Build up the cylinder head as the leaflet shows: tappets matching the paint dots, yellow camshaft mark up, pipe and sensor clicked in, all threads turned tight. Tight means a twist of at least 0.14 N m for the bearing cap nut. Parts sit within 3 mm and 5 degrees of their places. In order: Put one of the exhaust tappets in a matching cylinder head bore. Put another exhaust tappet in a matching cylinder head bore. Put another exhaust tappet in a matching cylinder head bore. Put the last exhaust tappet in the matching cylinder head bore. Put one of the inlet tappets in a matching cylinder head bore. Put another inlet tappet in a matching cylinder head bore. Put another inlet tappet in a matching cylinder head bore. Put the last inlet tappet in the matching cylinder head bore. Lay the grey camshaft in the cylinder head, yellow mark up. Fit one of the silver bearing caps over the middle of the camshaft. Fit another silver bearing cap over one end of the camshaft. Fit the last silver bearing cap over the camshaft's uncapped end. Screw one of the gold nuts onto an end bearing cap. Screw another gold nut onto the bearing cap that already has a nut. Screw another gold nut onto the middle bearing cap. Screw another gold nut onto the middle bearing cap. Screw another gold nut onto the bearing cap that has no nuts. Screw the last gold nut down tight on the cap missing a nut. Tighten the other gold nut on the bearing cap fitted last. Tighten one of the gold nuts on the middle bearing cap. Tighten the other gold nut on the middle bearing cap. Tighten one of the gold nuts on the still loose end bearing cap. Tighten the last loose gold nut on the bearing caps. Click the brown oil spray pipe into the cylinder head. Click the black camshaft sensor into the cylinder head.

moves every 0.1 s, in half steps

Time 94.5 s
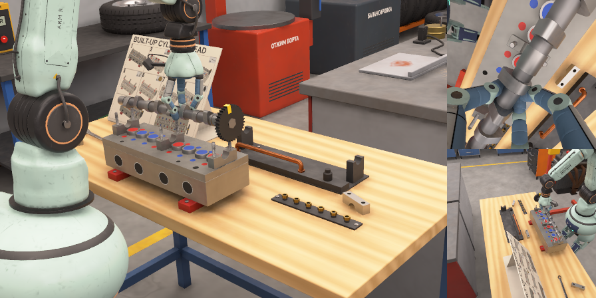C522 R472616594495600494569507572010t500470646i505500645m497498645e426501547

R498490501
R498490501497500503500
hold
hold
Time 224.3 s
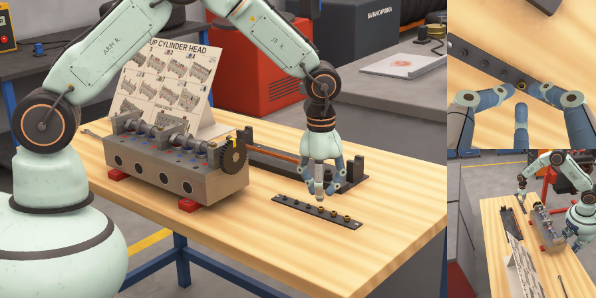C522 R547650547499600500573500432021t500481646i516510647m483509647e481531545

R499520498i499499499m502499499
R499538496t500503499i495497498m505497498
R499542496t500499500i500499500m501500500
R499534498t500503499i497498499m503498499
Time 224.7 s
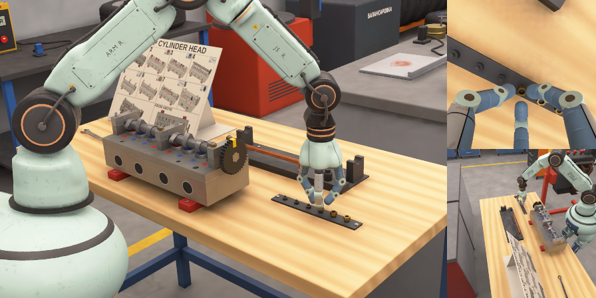C522 R547657546499600500573500432017t500482646i514508646m486508646e483534545

R500518500t500500501i502501501m498501501
R500506500
hold
hold
R500500500t500505500i496498500m504498500
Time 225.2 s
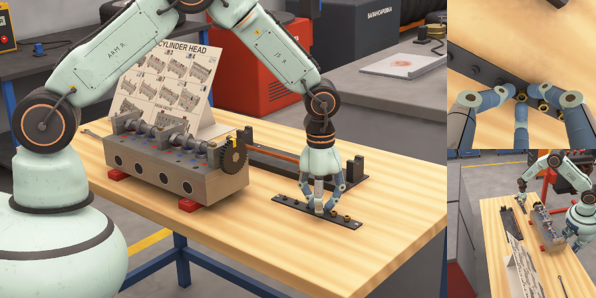C522 R546659546499600500573500432019t500482647i515509646m485508646e484535545

hold
Rt500505500i496498500m504498500
Rt500502499i498499499m502499499
Rt500505498i494497497m506497497
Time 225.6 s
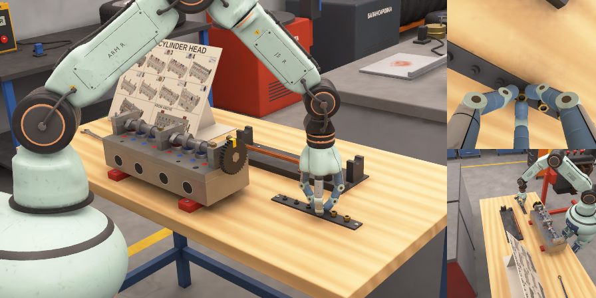C522 R546659546500600500573500432011t500487647i512507647m488507647e484535545

Rt500505497i493496496m507496496
R500488500t500505498
R498464501
R492438507499488498500t500505498
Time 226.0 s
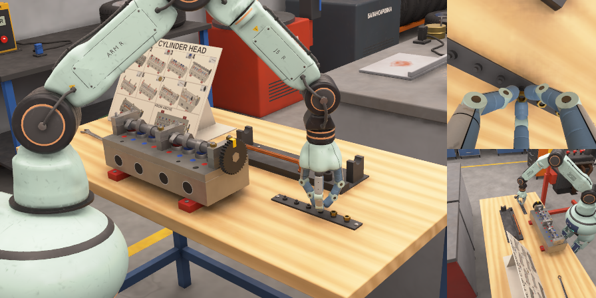C522 R546655546500600500573500432009t500488646i511506646m489506646e482533545

R482418519500466500500
R467420538500438500500
R451444554498410501500
R443464565498392501500
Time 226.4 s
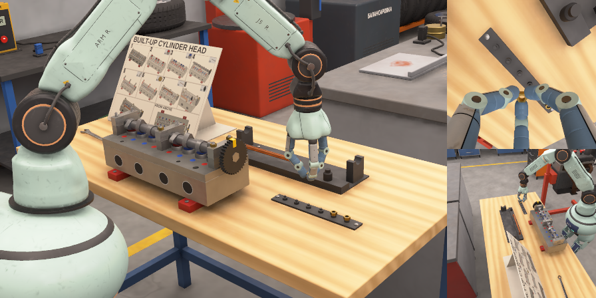C522 R540640554501600499595499470009t500488646i511506646m489506646e471522547

R442474568498386501500
R442476568498384501500
R441478566501384502500
R442480562501388502500
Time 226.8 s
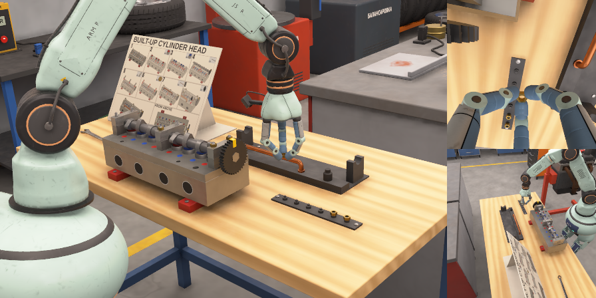C522 R527634569501600499584499554009t500488646i511506646m489506646e460516553

R439478561498386501500
R436478557498386501500
R431478555501384502500
R431478551501386502500
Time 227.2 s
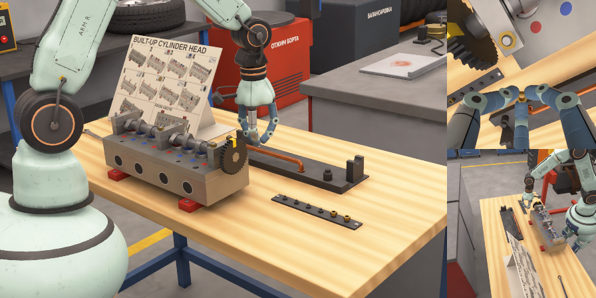C522 R512629582501600500512500599009t500488646i511506646m489506646e450510555

R428478548498386501500
R427480544498386501500
R425480540499388503500
R422478537501386502500
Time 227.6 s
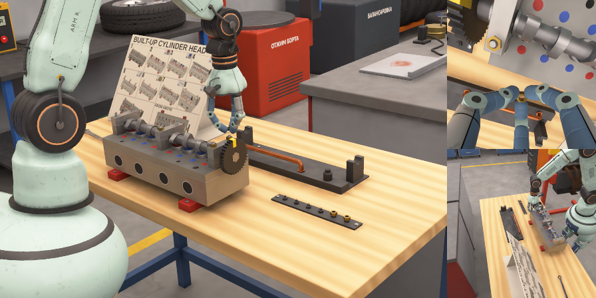C522 R496625592501600499431501573009t500488646i511506646m489506646e439506554

R421478533500386500500
R418478532498386501500
R416478533498386501500
R422480531499390503500
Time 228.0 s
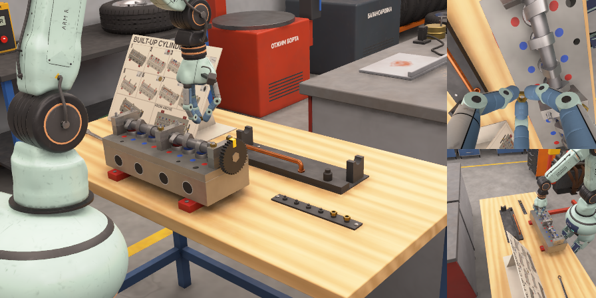C522 R478620599502600500400502495009t500488646i511506646m489506646e429502551

R426480529499396503500
R442492523501420502500
R465512515501448502500
R482518509501472502500
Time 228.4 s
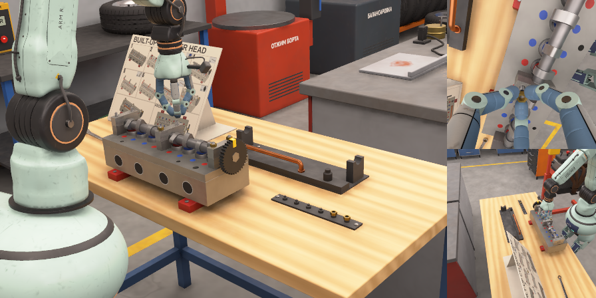C522 R465618604501600500422501437009t500488646i511506646m489506646e425501549

R494510502
hold
hold
R500500500
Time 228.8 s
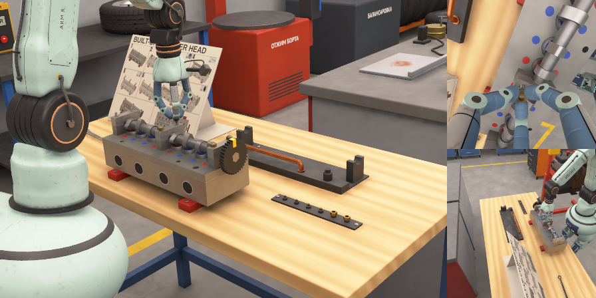C522 R465620604501600500425501434009t500488646i511506646m489506646e425501549

R500504500500500500500
R502512499
R503514497
R502514499
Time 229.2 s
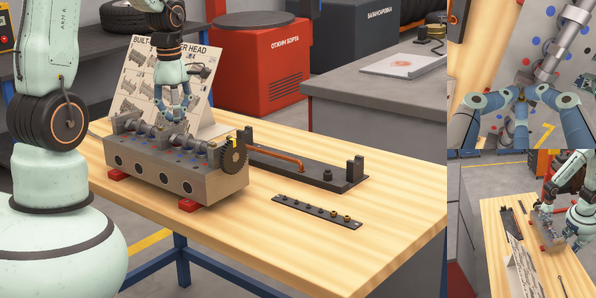C522 R465622604501600500425500434009t500488646i511506646m489506646e426502550

R500510500500508500500
R500506500500522500500
R500502500500542500500
R500500500500564500500
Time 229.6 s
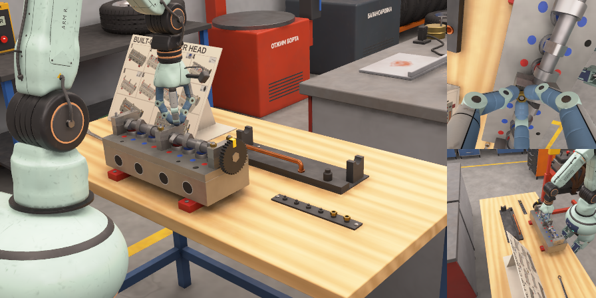C522 R465623604501600500414501449009t500488647i511506646m489507646e427502551

R500500500500580500500
R499500498500596500500
R499500498502606499500
R500500500503608501500
